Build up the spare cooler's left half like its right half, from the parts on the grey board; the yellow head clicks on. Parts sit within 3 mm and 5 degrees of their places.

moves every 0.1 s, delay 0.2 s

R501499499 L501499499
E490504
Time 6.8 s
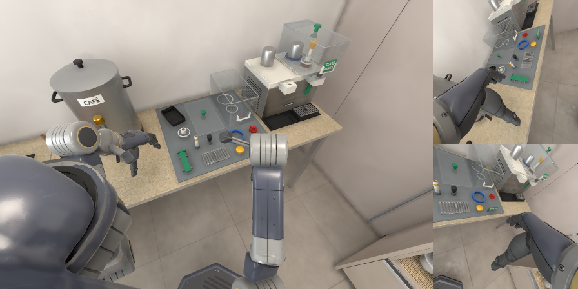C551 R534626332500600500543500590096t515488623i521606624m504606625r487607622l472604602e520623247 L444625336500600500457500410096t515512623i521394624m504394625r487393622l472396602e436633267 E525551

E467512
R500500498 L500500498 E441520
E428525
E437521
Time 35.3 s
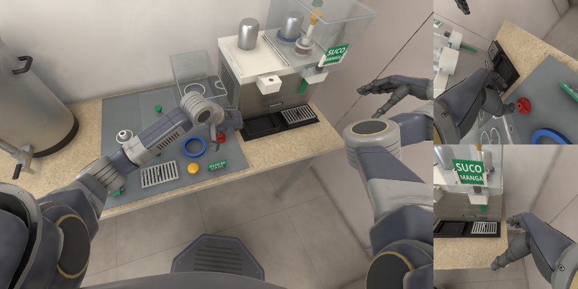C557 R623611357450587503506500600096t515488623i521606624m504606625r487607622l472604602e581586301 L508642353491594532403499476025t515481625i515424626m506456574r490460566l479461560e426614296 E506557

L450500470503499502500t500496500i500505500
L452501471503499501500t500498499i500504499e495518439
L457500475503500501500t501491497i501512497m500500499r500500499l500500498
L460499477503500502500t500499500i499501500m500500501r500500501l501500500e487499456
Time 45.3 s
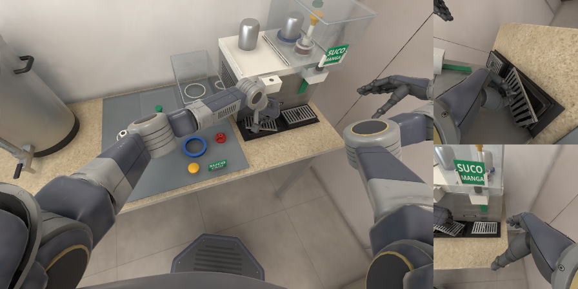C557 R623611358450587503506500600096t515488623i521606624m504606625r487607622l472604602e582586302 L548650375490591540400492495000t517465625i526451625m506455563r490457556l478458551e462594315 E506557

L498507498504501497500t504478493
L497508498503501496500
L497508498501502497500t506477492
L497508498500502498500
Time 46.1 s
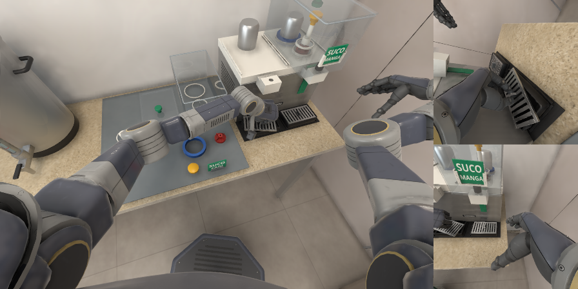C557 R623611358450587503506500600096t515488623i521606624m504606625r487607622l472604602e582586302 L547651374497588547400498497000t517467626i526453624m506455563r490457556l478458551e456598313 E506557

L498504498
L498503498
L499499499
L499495498
L499491498499500501500
L499488498497500501500
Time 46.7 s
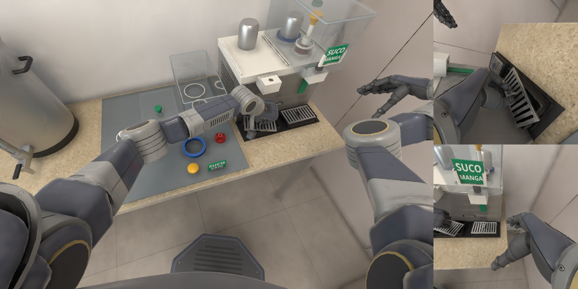C557 R623611358450587503506500600096t515488623i521606624m504606625r487607622l472604602e581586301 L547650374496589546400497497000t519466626i526451625m506455563r490457556l478458551e455598313 E506557

L499488497494500502500
L498489496493500503500
L498492497494500503500
L498492500496500502500
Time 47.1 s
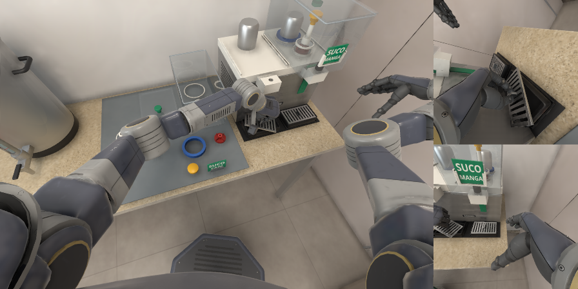C557 R623611357450587503506500600096t515488623i521606624m504606625r487607622l472604602e581586301 L546646373494591540400495497000t518464625i527450625m506455563r490457556l478458551e456596314 E506557

L499491501497500501500
hold
hold
L498492502498497500500t506480492i493515492
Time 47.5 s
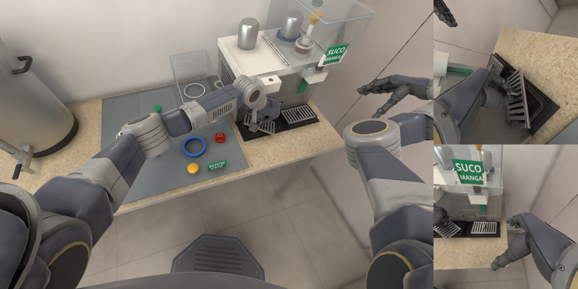C557 R622611357450587503506500600096t515488623i521606624m504606625r487607622l472604602e581586301 L546646372492593537400493497000t518463625i527450625m506455563r490457556l478458551e457595315 E506557

L498492502499493499500
L496494503499488499500
L495496502500485498500i500514495
L495498502500483496500i502512496e498501500
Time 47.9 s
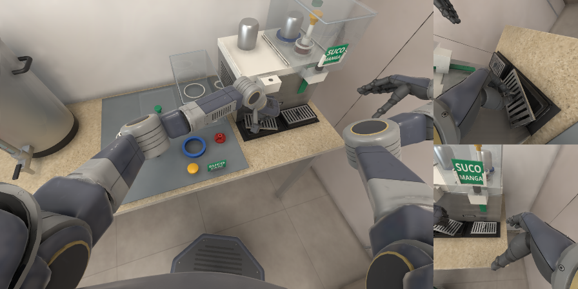C557 R622611357450587503506500600096t515488623i521606624m504606625r487607622l472604602e581586301 L546646372492592537401495490000t516463625i517448625m506455563r490457556l478458551e456595314 E506557

L496501500501482496500t502481492i502513495
L496501500502481496500t499484494i503516494
L496502500502482496500t497485494
L497502500502485496500
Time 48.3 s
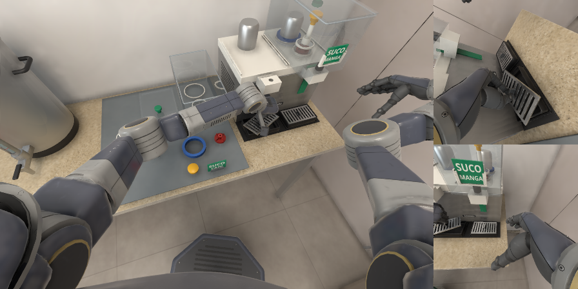C557 R623611357450587503506500600096t515488623i521606624m504606625r487607622l472604602e581586301 L544645373487592536407501464000t522460624i516446626m506455563r490457556l478458551e455596314 E506557

L498504500502488497500
L498506499501493499500
L498507500501497500500
L500506501
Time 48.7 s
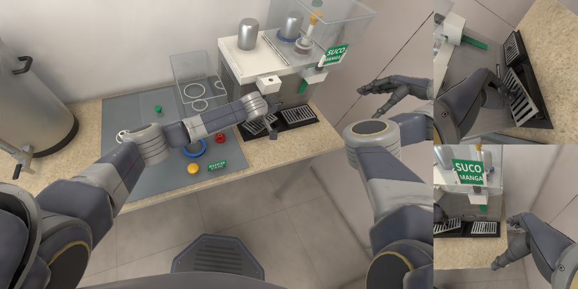C557 R623611357450587503506500600096t515488623i521606624m504606625r487607622l472604602e581586301 L543647374485592535416507446000t520461624i517445626m506455563r490457556l478458551e456600312 E506557

L501505502501499500500t498484494i502517493
L501502503503498500500
L501501502505499501500
L500502500506500501500
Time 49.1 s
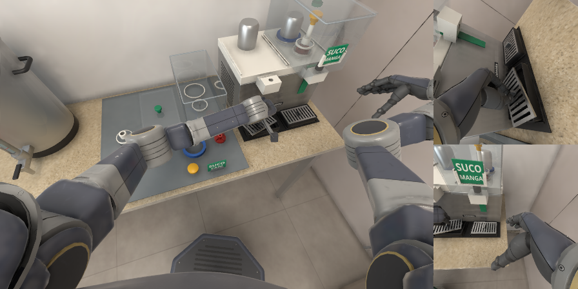C557 R622611358450587503506500600096t515488623i521606624m504606625r487607622l472604602e581586301 L544650375484592536418508444000t518461624i516446626m506455563r490457556l478458551e458601311 E506557

L499503498506500500500
L498503498505501498500
L497504497503501496500
L496505497502501495500
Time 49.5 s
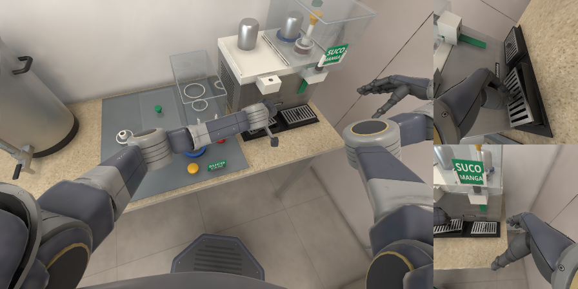C557 R622611358450587503506500600096t515488623i521606624m504606625r487607622l472604602e581586301 L544651375483588544418512445000t517461624i516446626m506455563r490457556l478458551e458602310 E506557

L496505497501501496500
L496506497
hold
hold
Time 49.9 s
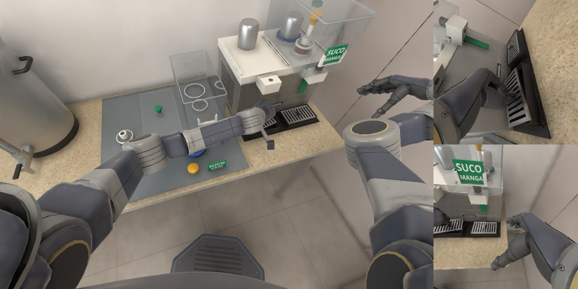C557 R623611358450587503506500600096t515488623i521606624m504606625r487607622l472604602e581586301 L544651375489588547418519447000t516459624i516444627m506455563r490457556l478458551e454605308 E506557

L497504498
L498502498
L498498498t503487495i504520492
L499494498e499494504
L499490499498500500500
L499488499496500501500t499485494i495519491
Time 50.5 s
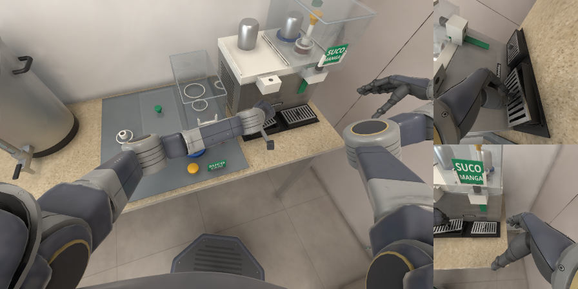C557 R623611358450587503506500600096t515488623i521606624m504606625r487607622l472604602e581586301 L543651374489588547418518446000t517459624i518444627m506455563r490457556l478458551e454605308 E506557

L498488497494500503500t502485494i494519491
L498489496493500503500
L498492496493500502500t507485495i498518492
L498495497495500502500t510484494i502517493
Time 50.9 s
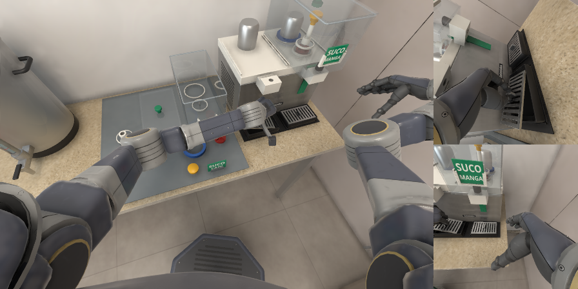C557 R623611357450587503506500600096t515488623i521606624m504606625r487607622l472604602e581586301 L543647374487590542417514445000t514459624i522447626m506455563r490457556l478458551e454602311 E506557

hold
L499498499
Li495519491
hold
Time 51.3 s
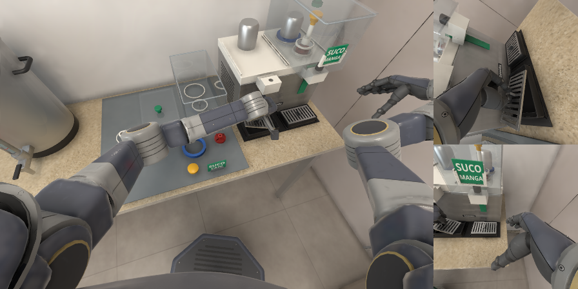C557 R623611357450587503506500600096t515488623i521606624m504606625r487607622l472604602e581586301 L543645373484592535417507445000t515459624i525447626m506455563r490457556l478458551e455599312 E506557

L499499499500501499500t509485495
L499500499500505499500i499518492
L498502499500508499500
L497505499500511499500
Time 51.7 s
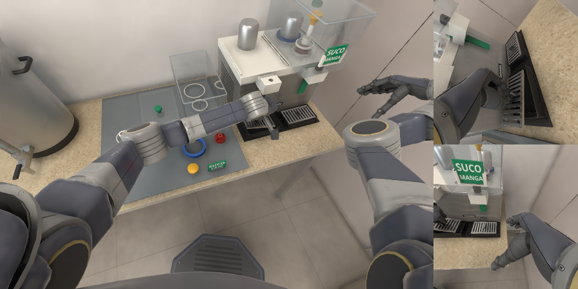C557 R622611357450587503506500600096t515488623i521606624m504606625r487607622l472604602e581586301 L543645373485592535417507445000t514460624i519447626m506455563r490457556l478458551e455599312 E506557

L497506499500513498500i502517493
L498508499500509498500
L499509499i500518492
L500507500i495520491
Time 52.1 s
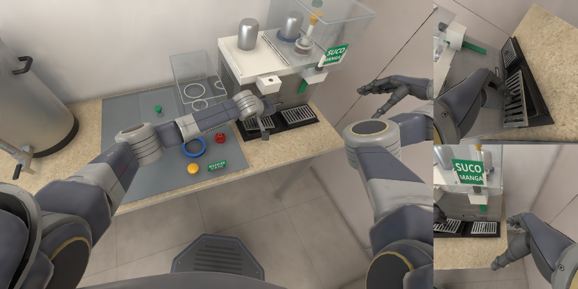C557 R622611357450587503506500600096t515488623i521606624m504606625r487607622l472604602e581586301 L543647373492593537409509459000t515460624i520446626m506455563r490457556l478458551e451600312 E506557

L501505501501499501500
L501504503502499501500
L502501503504499501500t507483493i501517493
L501501501506499501500i503516494
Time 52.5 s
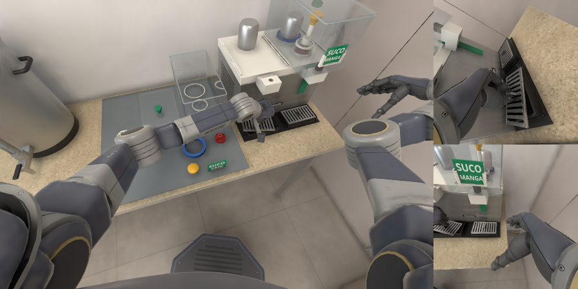C557 R623611357450587503506500600096t515488623i521606624m504606625r487607622l472604602e581586301 L543650373493592538408509461000t516461625i519446626m506455563r490457556l478458551e451601311 E506557

L500503498507500501500
L499505497505501499500i501518493
L497506497504501496500
L496507497502501495500
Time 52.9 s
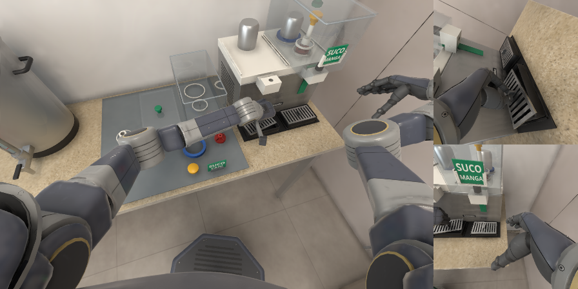C557 R623611358450587503506500600096t515488623i521606624m504606625r487607622l472604602e581586301 L544651375492589545409511461000t518461624i518445626m506455563r490457556l478458551e453602311 E506557

L496508497501501496500
L497508497500501498500t506486495i501519492
L497509497
hold
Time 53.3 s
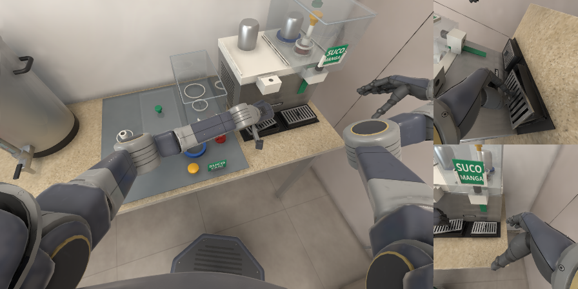C557 R623611358450587503506500600096t515488623i521606624m504606625r487607622l472604602e581586301 L544651375498587549409519463000t517459624i518444627m506455563r490457556l478458551e449606309 E506557

L497508498499500500500
hold
L497508498
hold
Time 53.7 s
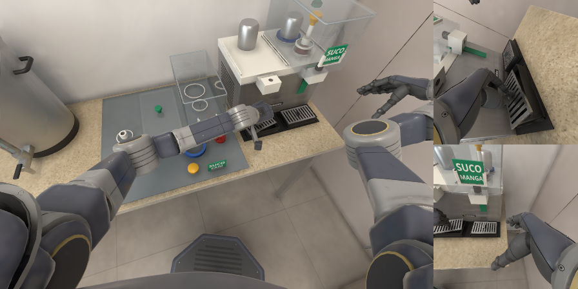C557 R623611358450587503506500600096t515488623i521606624m504606625r487607622l472604602e581586302 L543651374499587549409519464000t515459624i516444627m506455563r490457556l478458551e449606308 E506557

L497506498
L498504498e499498502
L498500499
L498496499
L498492499499500500500
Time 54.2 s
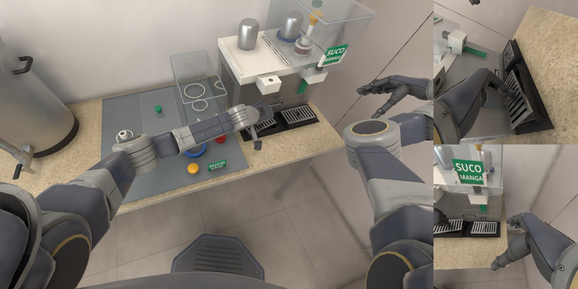C557 R623611358450587503506500600096t515488623i521606624m504606625r487607622l472604602e581586301 L543651374499587549409519464000t515459624i516444627m506455563r490457556l478458551e448605309 E506557

L499488498497500501500
L498487497495500502500
L498489496493500503500
L497492497493499503500t502485494
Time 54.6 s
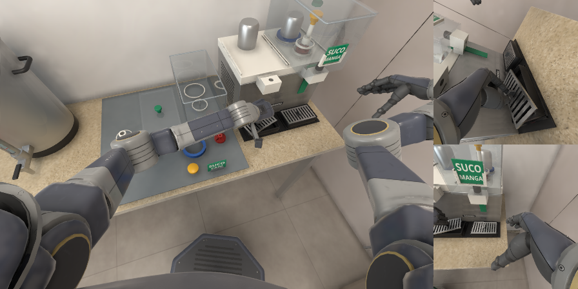C557 R623611357450587503506500600096t515488623i521606624m504606625r487607622l472604602e581586301 L543648374498588547408517464000t519461624i516445626m506455563r490457556l478458551e448603310 E506557

L498494497495499502500
L499497497497500501500
Lt500484494
hold
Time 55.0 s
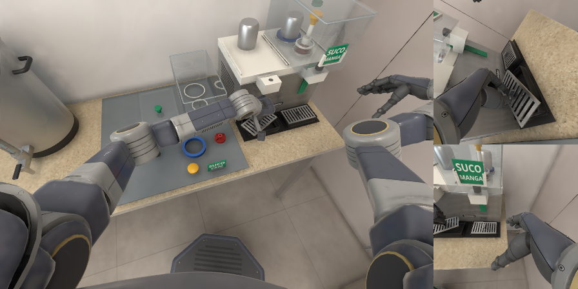C557 R623611357450587503506500600096t515488623i521606624m504606625r487607622l472604602e581586301 L542645372494592538408510462000t520461624i516446626m506455563r490457556l478458551e449599312 E506557

hold
L500499499501501501500t500486495i503516494
L501499499501502503500t499487496i503515494
L503500499501503505500t499488496
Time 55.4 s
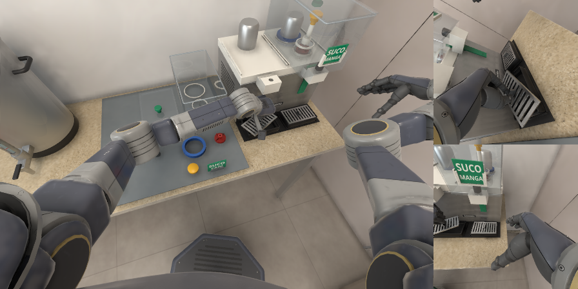C557 R623611357450587503506500600096t515488623i521606624m504606625r487607622l472604602e581586301 L542645372494593537408509462000t520461624i516446626m506455563r490457556l478458551e449599313 E506557

L505500498501504506500t499489496
L506499497501505507500i500513495
L505498498501505507500
L504499498501504505500
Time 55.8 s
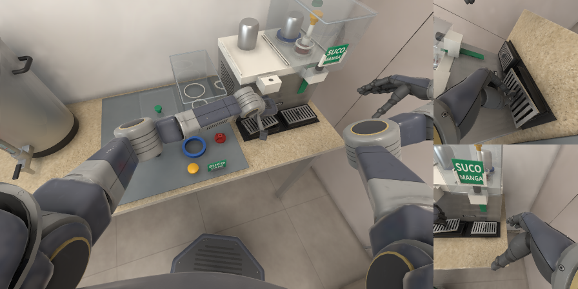C557 R623611357450587503506500600096t515488623i521606624m504606625r487607622l472604602e581586301 L544645372489591539406503466000t519462625i518446626m506455563r490457556l478458551e452597314 E506557

L502499499501502503500i502512496
L500499498500501502500
Lt499489497
L499499499
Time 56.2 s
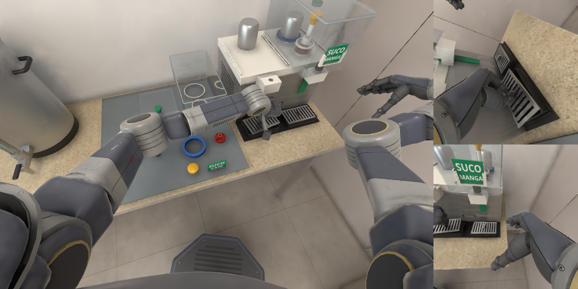C557 R622611357450587503506500600096t515488623i521606624m504606625r487607622l472604602e581586301 L546645372484590541404496472000t518462625i516446626m506455563r490457556l478458551e456594315 E506557

hold
hold
L499499500498502500500
L499500502495504500500
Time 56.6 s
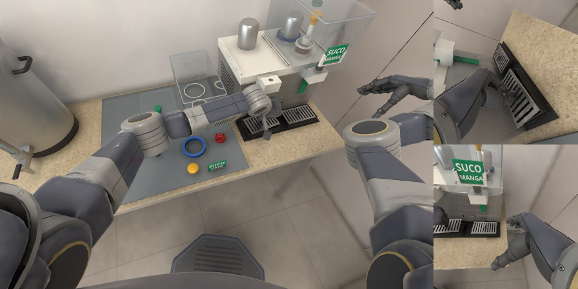C557 R622611357450587503506500600096t515488623i521606624m504606625r487607622l472604602e581586301 L546645372483590541404495472000t517462625i516446626m506455563r490457556l478458551e457594315 E506557

L499502504493506499500
L499503505491507499500
L499505504492506499500
L499505503495504499500t498489496
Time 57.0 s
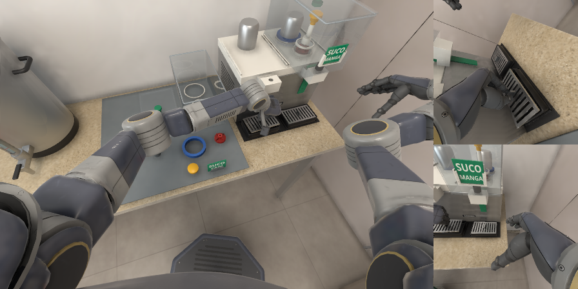C557 R622611357450587503506500600096t515488623i521606624m504606625r487607622l472604602e581586301 L546646373486592536403493478000t517462625i516446626m506455563r490457556l478458551e458593316 E506557

L500506501t499488496
L499509503498499501500
L501508504500498502500
L502506504501498503500
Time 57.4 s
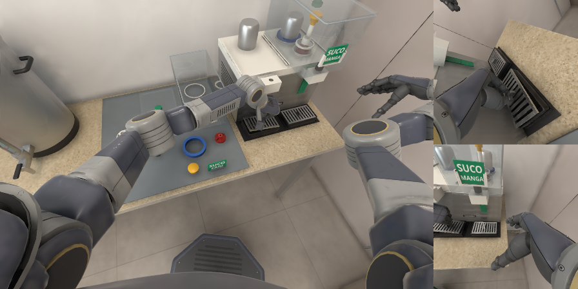C557 R623610358450587503506500600096t515488623i521606624m504606625r487607622l472604602e582586302 L547648374489594531401494484000t516462625i516446626m506455563r490457556l478458551e461592316 E506557

L503506502501499504500
L502505499502500505500e508493502
L502503498502500505500
L500498497502500503500
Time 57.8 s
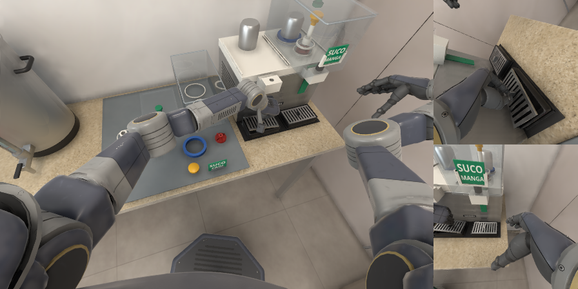C557 R623611358450587503506500600096t515488623i521606624m504606625r487607622l472604602e582586302 L548650376489593535402496481000t516462625i516446626m506455563r490457556l478458551e462593315 E506557

hold
hold
hold
hold
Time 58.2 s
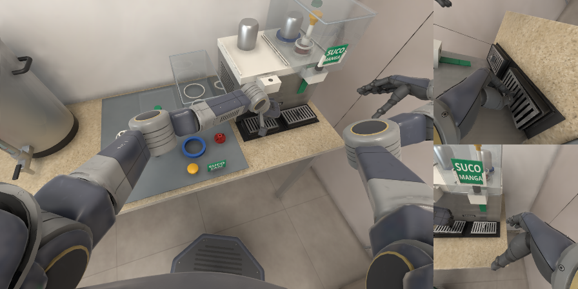C557 R622611357450587503506500600096t515488623i521606624m504606625r487607622l472604602e581586301 L547651375485591538402491481000t517463625i516447626m506455563r490457556l478458551e462592315 E506557

hold
hold
L499499499501500500500
L499499498
hold
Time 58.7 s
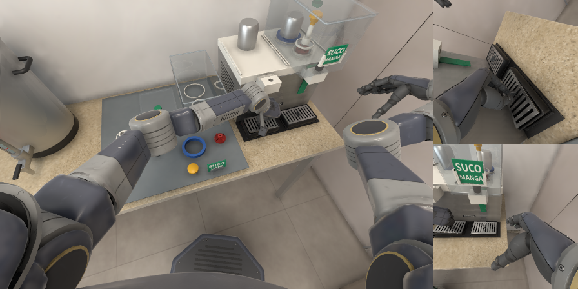C557 R622611357450587503506500600096t515488623i521606624m504606625r487607622l472604602e581586301 L547651375484591538402491481000t517463625i516447626m506455563r490457556l478458551e462592315 E506557

hold
L498499499
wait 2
L499499498500499500500
L499499498500498499500
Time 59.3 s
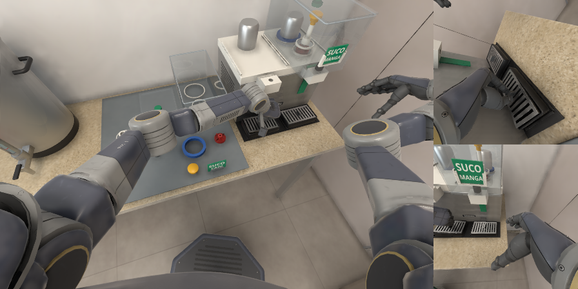C557 R622611357450587503506500600096t515488623i521606624m504606625r487607622l472604602e581586301 L547651375484591538402491481000t517463625i516447626m506455563r490457556l478458551e462592315 E506557

L499500498500497498500
L498500499501497498500
L498501499501499497500
L498501499501500496500
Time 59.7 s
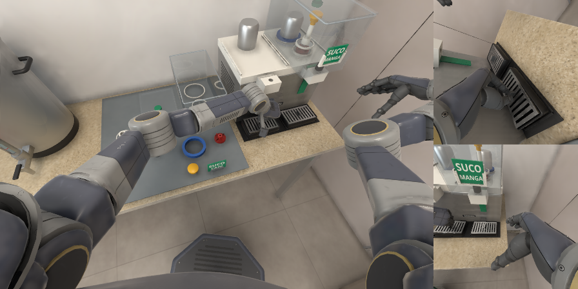C557 R622611357450587503506500600096t515488623i521606624m504606625r487607622l472604602e581586301 L547652375485591538403492479000t517463625i516447626m506455563r490457556l478458551e461592315 E506557

L497501499501500497500
L497501498501500498500
hold
L498500498
